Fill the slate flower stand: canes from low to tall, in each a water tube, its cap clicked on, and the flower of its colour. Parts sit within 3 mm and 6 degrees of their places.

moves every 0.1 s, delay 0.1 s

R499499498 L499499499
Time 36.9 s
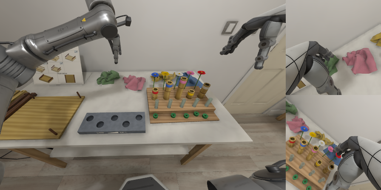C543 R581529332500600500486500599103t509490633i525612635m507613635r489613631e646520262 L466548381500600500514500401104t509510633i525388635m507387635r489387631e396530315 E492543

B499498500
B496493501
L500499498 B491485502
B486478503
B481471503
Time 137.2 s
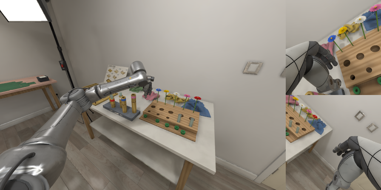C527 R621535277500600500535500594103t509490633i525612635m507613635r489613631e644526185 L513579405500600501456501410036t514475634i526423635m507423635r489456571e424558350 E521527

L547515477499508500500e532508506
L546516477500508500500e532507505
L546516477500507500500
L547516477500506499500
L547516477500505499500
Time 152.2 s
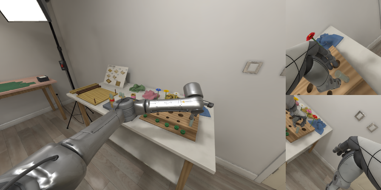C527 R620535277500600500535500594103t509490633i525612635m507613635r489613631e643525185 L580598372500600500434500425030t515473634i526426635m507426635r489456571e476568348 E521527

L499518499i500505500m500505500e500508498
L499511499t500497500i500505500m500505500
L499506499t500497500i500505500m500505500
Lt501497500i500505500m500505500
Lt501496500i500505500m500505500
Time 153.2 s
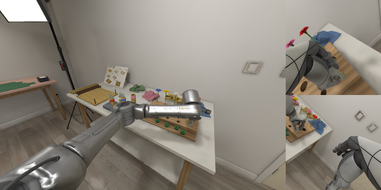C527 R620536277500600500535500594103t509490633i525612635m507613635r489613631e643526185 L580607372500600500434500425014t516466634i526436635m507436635r489456569e475573347 E521527

Lt501482494r500500497
Lt501482494r500500497
Lt501482494r500500497
Lt501482494r500499497
L499498499t501482494r500499497
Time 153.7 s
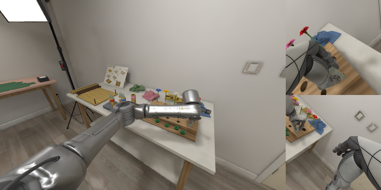C527 R620536277500600500535500594103t509490633i525612635m507613635r489613631e643526185 L580607372500600500434500425014t516466634i525436635m507436635r489456565e475573347 E521527

L499492499t501482494r500499497
L499485499t501482494r500499498
L497473499t501482494
L495463499t501482494r500499499
L488454499500499500500t501482494
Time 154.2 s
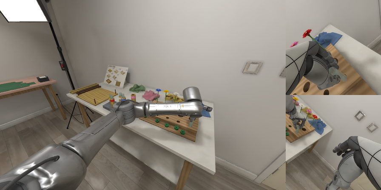C527 R620536277500600500535500594103t509490633i525612635m507613635r489613631e643526185 L580599372501600500434500425014t516465634i525436635m507436635r489454561e475567348 E521527

L480451500500498501500t501482494e490470506
L472450503500496501500t501482494
L468451506500495500500t501482494
L465454508500495500500t501482494
L464457509500495500500t501482494
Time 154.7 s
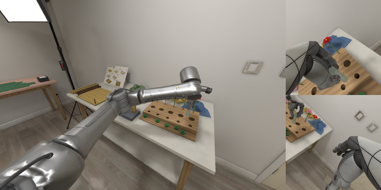C527 R620535277500600500535500594103t509490633i525612635m507613635r489613631e643526185 L570577373501600500438501421013t516465634i525436635m507436635r489454560e469556351 E521527

L462459510499494501500t501482494
L460460512499494501500t501482494
L459462514500494501500t501482494
L458464515500494500500t501482494
L457466516500494500500t501482494
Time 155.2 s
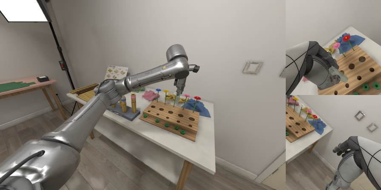C527 R620535277500600500535500594103t509490633i525612635m507613635r489613631e644526185 L549554380501600500447501415013t516465634i525436635m507436635r489454560e454544352 E521527

L456468518500494501500t501482494e473480498
L455469519500493501500t501482494
L454471519500493500500t501482494
L454474520500494500500t501482495
L452476522500494500500t501482495
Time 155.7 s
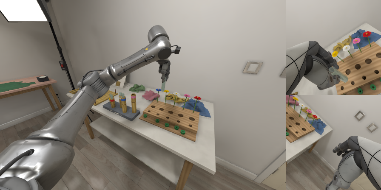C527 R620535277500600500535500594103t509490633i525612635m507613635r489613631e644526185 L529540388501600500456501410013t516465634i525436635m507436635r489454560e442536351 E521527

L452480523500494500500t501482494i499509497
L451484523500494501500t501482494
L450489524500494501500t501482494
L450495525500494500500t501482494
L452505525500494500500t501482494
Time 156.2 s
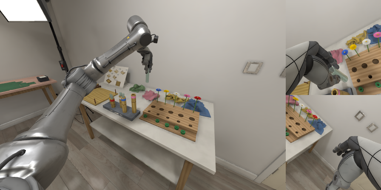C527 R621535277500600500535500594103t509490633i525612635m507613635r489613631e644526185 L502530402500600500467500406013t516465634i526436635m507436635r489454560e426533348 E521527

L454514525500494500500t501482494
L461526521501494500500t501482494e474515495
L470536516501495500500t501482494e475519495
L482543509500497500500t501482494e478523495
L491543504500498500500t501482494e485523497
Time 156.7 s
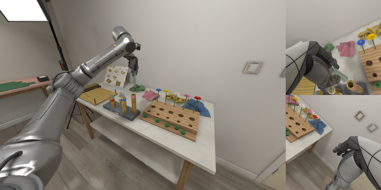C527 R621535277500600500535500594103t509490633i525612635m507613635r489613631e644526185 L483540412501600500476500403013t516465634i526436635m507436635r489454560e415539346 E521527

L497533501t501482494e492520499
L499521499t501482494e495513499
L499509499t501482494
Lt501482494
Lt501482494
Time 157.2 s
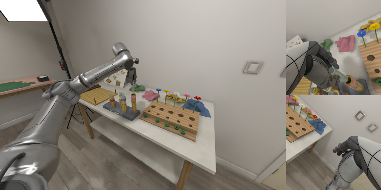C527 R621535277500600500535500594103t509490633i525612635m507613635r489613631e644526184 L481555414500600500478500403013t516465634i526436635m507436635r489454560e409546344 E521527

Lt501482494
Lt501482494m499509497
Lt501482494
L500499498t501482494
Lt501482494m499509496
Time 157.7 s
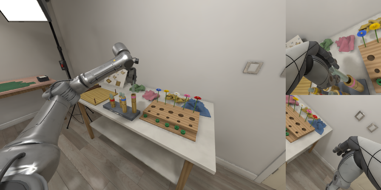C527 R621535277500600500535500594103t509490633i525612635m507613635r489613631e644526184 L481555414500600500478500403013t516465634i526436635m507436636r489454560e409546344 E521527

Lt501482494
Lt501482494
Lt501482494
Lt501482494
L499502500t501482494
L499506500t501482494
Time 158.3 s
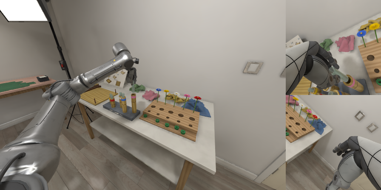C527 R621535277500600500535500594103t509490633i525612635m507613635r489613631e644526184 L481555414500600500478500403013t516465634i526436635m506436635r489454560e409546344 E521527

L500510501499499501500t501482494
L500511500t501482494
L500512500t500482494
L499513499t500482494
L498516499t500482494
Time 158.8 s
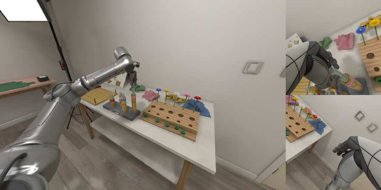C527 R621535277500600500535500594103t509490633i525612635m507613635r489613631e644526184 L481562414499600499478499402013t516465634i526436635m506436635r489454560e409550344 E521527

L498521499t500482494
L499523499t500482494
L500522499t500482494
L499517499t500482494
L499513499t500482494
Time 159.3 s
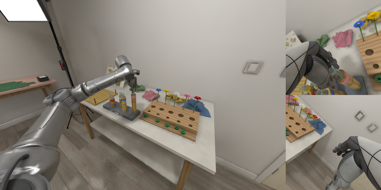C527 R621535277500600500535500594103t509490633i525612635m507613635r489613631e644526184 L481572414499600499478499402013t516465634i526436635m506436635r489454560e407555344 E521527

L499507499t500482494
Lt500482494
Lt500482494
Lt500482494
Lt500482494
Lt500491497i499505498m500505498
Lt500501500i500501500m500501500
L499498499i500499500m500499500
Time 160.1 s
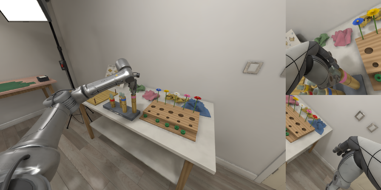C527 R621535277500600500535500594103t509490633i525612635m507613635r489613631e644526185 L481575414500600499478499402013t516465634i526436635m506436635r489454560e406557343 E521527

hold
Lt500499500i500499500m500499500
Lt500501500i500499500m500499500
Lt499504500i500494500m500494500r500500501
Lt499507500i500493500m500492500r500502505
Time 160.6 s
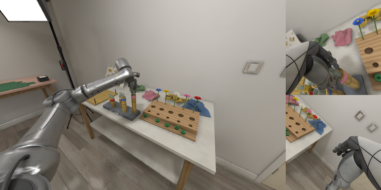C527 R621535277500600500535500594103t509490633i525612635m507613635r489613631e644526184 L481574414500600499478499402020t515469634i526433635m506432636r489454560e406557343 E521527

Lt499504500r500503507
Lt500501500i499497500m500498500r500503507
L499496499t500499500i499498500m500499500r500501506
L499490499t499503500i500495500m500496500
L500478499500502500500t499504500i500495500
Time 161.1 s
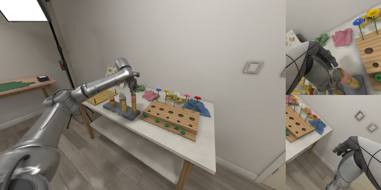C527 R621535277500600500535500594103t509490633i525612635m507613635r489613631e644526184 L481573414499600499478499402032t515473634i526425636m506425636r489457570e407556343 E521527

L502465498500505500500r500500501
L508457494500510500500
L515456490500515500500
L523462487500518499500m500499499
L529470484500520499500
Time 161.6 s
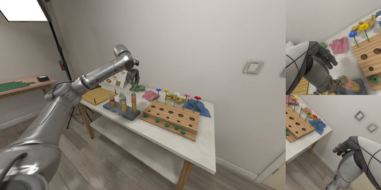C527 R621535277500600500535500594103t509490633i525612635m507613635r489613631e644526185 L486555412499600499462499407038t514476634i526422636m506422636r489457571e410548345 E521527

L533480482500520500500e519489506
L536489482500519500500
L536497482500519499500
L535503482500519499500
L533510482500519499500
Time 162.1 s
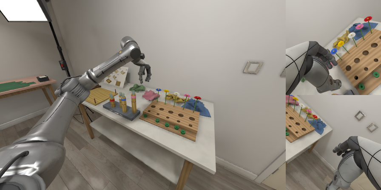C527 R621535277500600500535500594103t509490633i525612635m507613635r489613631e644525185 L506549402499600499430499429039t514476634i526422636m506421635r489457571e422544349 E521527

L532515483500519499500
L530519484500519499500
L527521484500519499500
L525523485500520499500
L523526486500520500500
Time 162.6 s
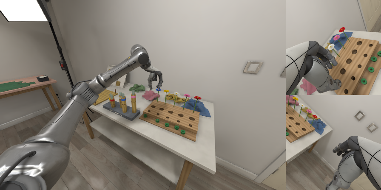C527 R620535277500600500535500594103t509490633i525612635m507613635r489613631e644526185 L522559394499600500410499457039t514476634i526422636m506421635r489457571e430551351 E521527

L521528487500519500500
L520529487500519499500
L519531488500519499500
L517532489500519499500
L515534488499519500500
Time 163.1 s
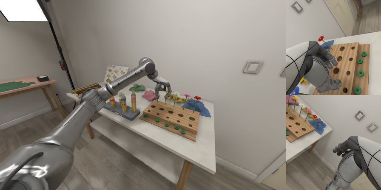C527 R620535277500600500535500594103t509490633i525612635m507613635r489613631e644526185 L533575388500600500400500491039t514476634i526422636m506421635r489457571e437561352 E521527

L514535489500519500500
L512537489500519499500
L511538489500519499500
L510540490500519500500
L509542491500519500500e516516497
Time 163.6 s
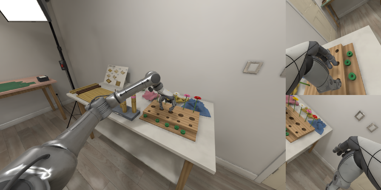C527 R620535277500600500535500594103t509490633i525612635m507613635r489613631e644526184 L540595382500600500403500526039t514476634i526422636m506421635r489457571e444571351 E521527

L507542492500519500500
L504541492500517500500
L502534494500513500500
L500524497500508500500
L499514498500504500500
